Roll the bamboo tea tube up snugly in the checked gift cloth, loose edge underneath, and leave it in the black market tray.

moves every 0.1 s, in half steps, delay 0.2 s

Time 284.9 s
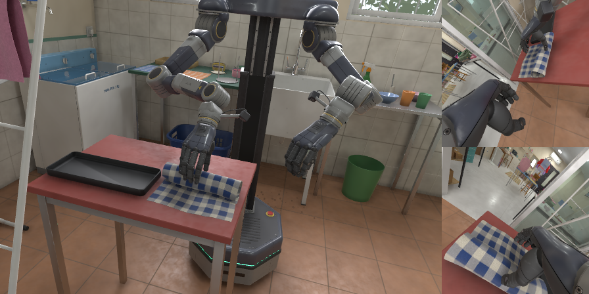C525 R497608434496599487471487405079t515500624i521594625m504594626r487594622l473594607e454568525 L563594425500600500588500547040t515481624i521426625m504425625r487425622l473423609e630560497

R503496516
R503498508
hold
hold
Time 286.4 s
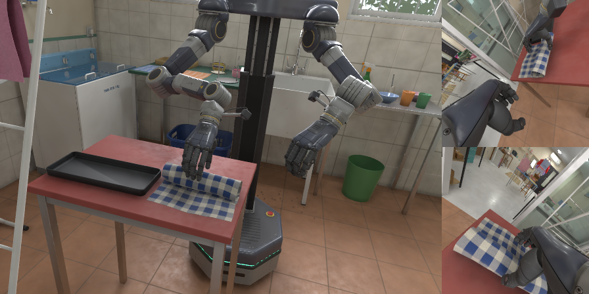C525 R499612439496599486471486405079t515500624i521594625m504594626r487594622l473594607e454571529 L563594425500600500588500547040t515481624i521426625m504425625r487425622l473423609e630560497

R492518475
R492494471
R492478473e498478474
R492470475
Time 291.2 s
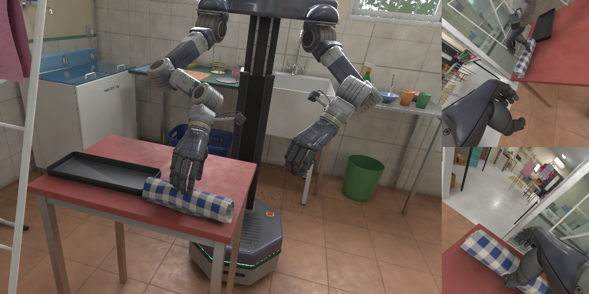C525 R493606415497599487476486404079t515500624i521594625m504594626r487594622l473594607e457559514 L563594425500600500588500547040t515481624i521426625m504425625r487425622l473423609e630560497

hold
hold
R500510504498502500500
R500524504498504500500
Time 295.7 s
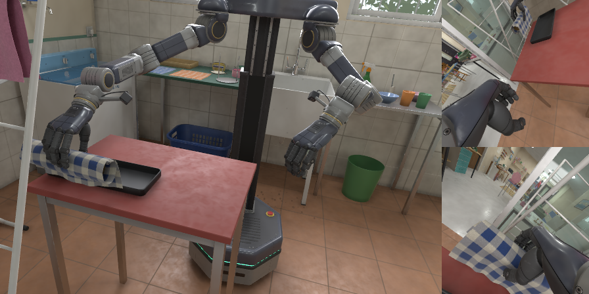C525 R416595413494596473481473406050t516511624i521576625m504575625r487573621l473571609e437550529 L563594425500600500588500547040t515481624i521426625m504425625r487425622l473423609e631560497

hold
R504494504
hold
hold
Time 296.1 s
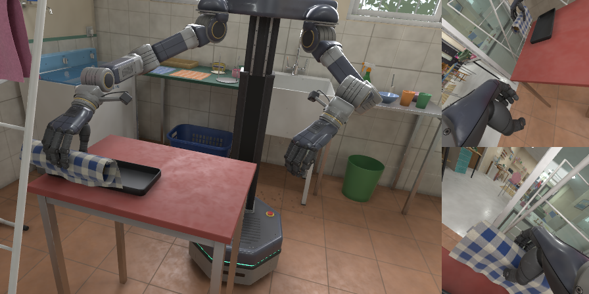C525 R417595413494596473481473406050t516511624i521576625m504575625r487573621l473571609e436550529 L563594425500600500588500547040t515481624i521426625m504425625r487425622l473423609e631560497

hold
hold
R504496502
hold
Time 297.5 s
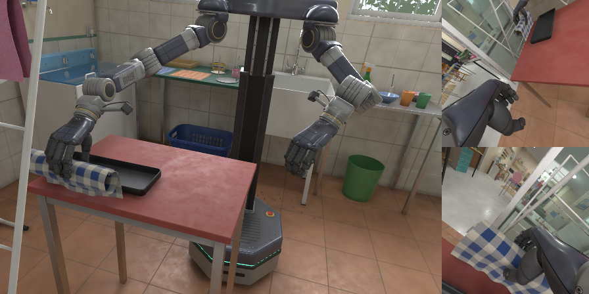C525 R417606414494596474482473406050t516511624i521576625m504575625r487573621l473571609e439555529 L563594425500600500588500547040t515481624i521426625m504425625r487425622l473423609e631560497

R517512563e485526561
R520502569e485524567
R520500569e491526567
R519502565e499526562
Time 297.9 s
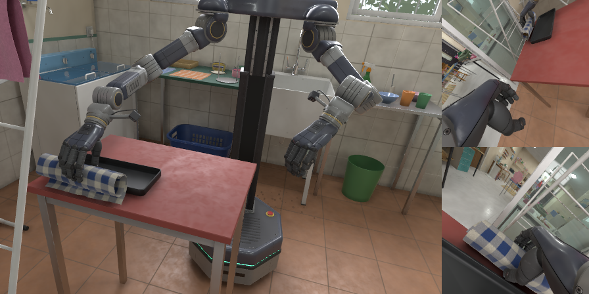C525 R420611427493596473482472406050t516511624i521576625m504575625r487573621l473571609e437562543 L563594425500600500588500547040t515481624i521426625m504425625r487425622l473423609e631560497

R517506557502500498500
R514512549506500498500
R512516543514500497500
R511518535518500497500
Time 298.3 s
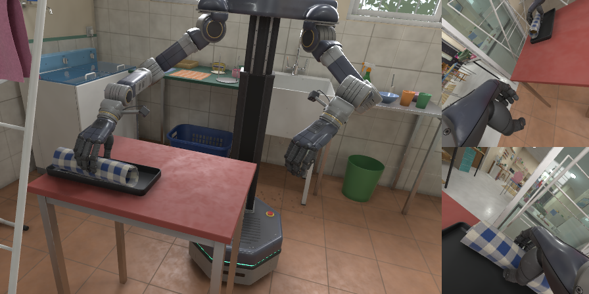C525 R423613439494597475481474405050t516511624i521576625m504575625r487573621l473571609e437567555 L563594425500600500588500547040t515481624i521426625m504425625r487425622l473423609e630560497

R508516529516500497500
R508512527512500497500
R506506522
R503502514r500498500
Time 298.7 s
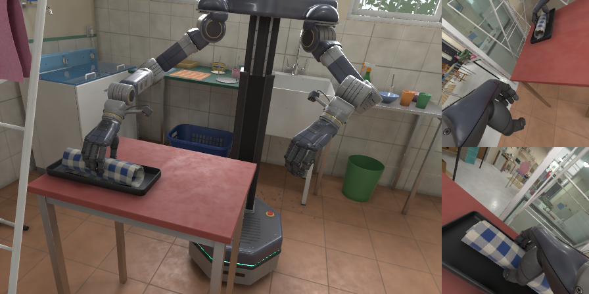C525 R425617446497599486480485403050t516511624i521576625m504575625r487573621l473571609e437568558 L563594425500600500588500547040t515481624i521426625m504425625r487425622l473423609e630560497

R503502508t500519498i500493499m500497499r500501500l500504501
Rt499507500i500503500m500505500r500508500l500511501
R502500502t499498500i500509500m500510500r500512500l500514500
Rt499495500i500509500m500510500l501509499
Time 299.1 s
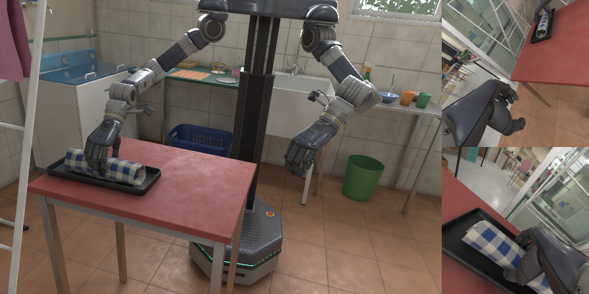C525 R425617448497599486480486403050t516512624i521578625m504577625r487576622l473577610e438568559 L563594425500600500588500547040t515481624i521426625m504425625r487425622l473423609e630560497

Rt500493500i500507500r500506500l500506499
Rt500497500i500502500m500502500
hold
hold
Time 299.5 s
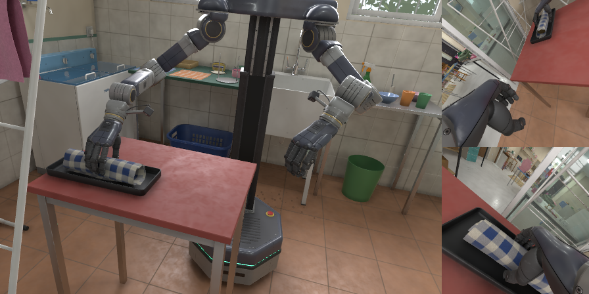C525 R426618448497599486480486403064t515507625i521586625m504587625r487586622l473588609e438568559 L563594425500600500588500547040t515481624i521426625m504425625r487425622l473423609e630560497

hold
hold
hold
R500498502
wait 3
R500490502
R502478502e490486497
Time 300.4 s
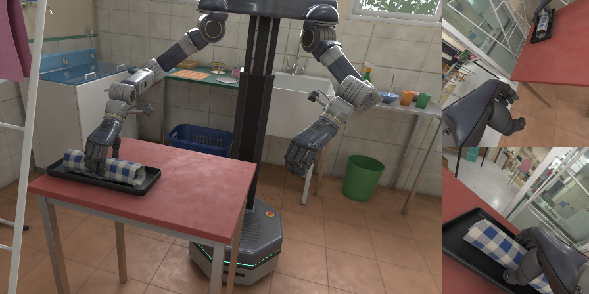C525 R425618448497599486480486403064t515508624i521586625m504586625r487586622l473588609e438568559 L563594425500600500588500547040t515481624i521426625m504425625r487425622l473423609e630560497

R502456504
R503436510
R508422525
R514416545e483480534
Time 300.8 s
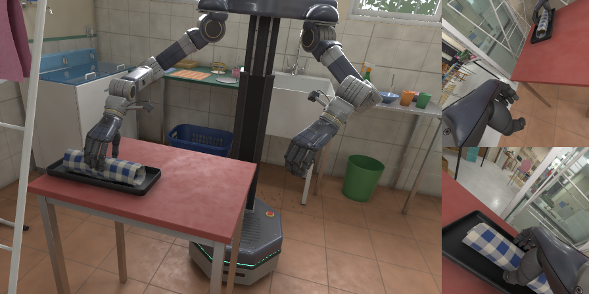C525 R426611448497599486480486403064t515508624i521586625m504586625r487586622l473588609e435565560 L563594425500600500588500547040t515481624i521426625m504425625r487425622l473423609e630560497

R522426568e488488555
R527442588e502500570
R530456598e512506577
R532468594e518508575
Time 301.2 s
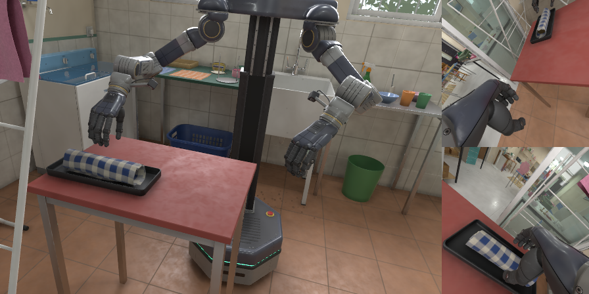C525 R429594460496599486480485403064t515508624i521586625m504586625r487587622l473588609e433563572 L563594425500600500588500547040t515481624i521426625m504425625r487425622l473423609e630560497

R526478572
R516486547
R508494523
hold
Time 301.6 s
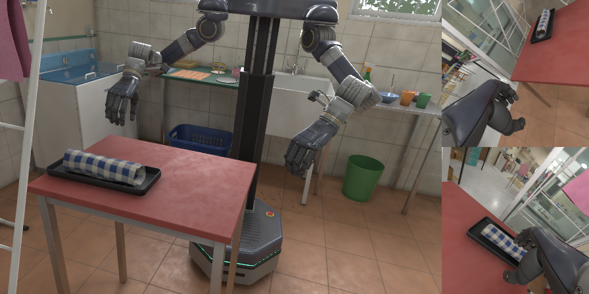C525 R434588478496599486480485403064t515508624i521586625m504586625r487587622l473588609e438565586 L563594425500600500588500547040t515481624i521426625m504425625r487425622l473423609e630560497

hold
hold
hold
hold
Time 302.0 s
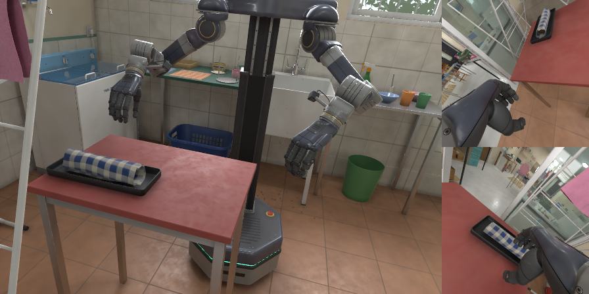C525 R435588479497599486480486403064t515508624i521586625m504586625r487587622l473588609e438565586 L563594425500600500588500547040t515481624i521426625m504425625r487425622l473423609e630560497

hold
hold
hold
hold
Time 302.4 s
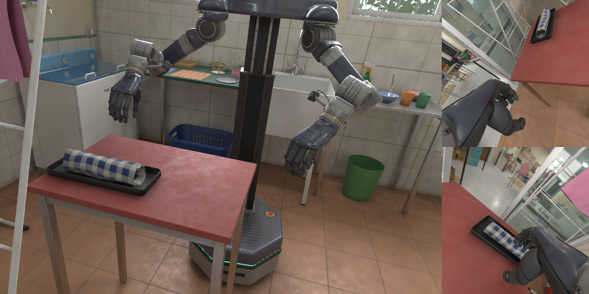C525 R435588479497599486480486403064t515508624i521586625m504586625r487587622l473588609e438565586 L563594425500600500588500547040t515481624i521426625m504425625r487425622l473423609e630560497

hold
hold
hold
hold
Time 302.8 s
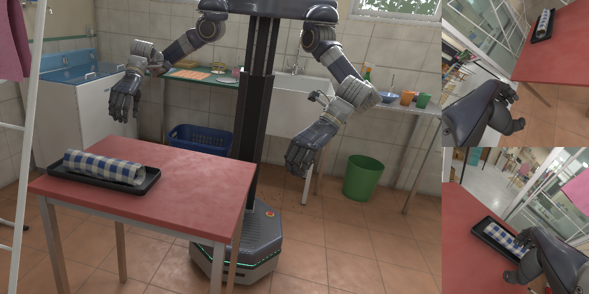C525 R435588479497599486480486403064t515508624i521586625m504586625r487587622l473588609e438565586 L563594425500600500588500547040t515481624i521426625m504425625r487425622l473423609e630560497

done
